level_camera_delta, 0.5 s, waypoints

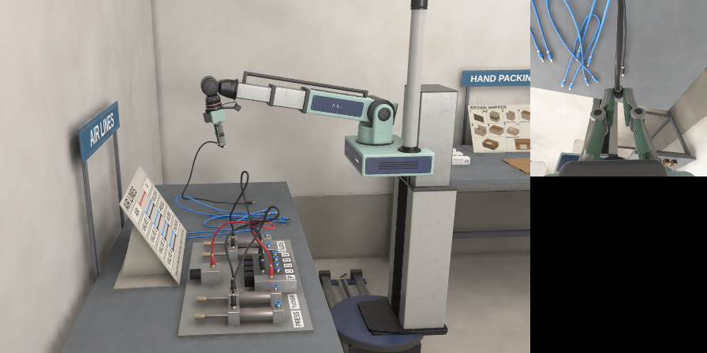R -179 484 2138, 16 98 6, -35 0 94, 12. Base. Camera 1591, 0 28 96, 100 1 0

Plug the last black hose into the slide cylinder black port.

R454369460493523528488 B500500500
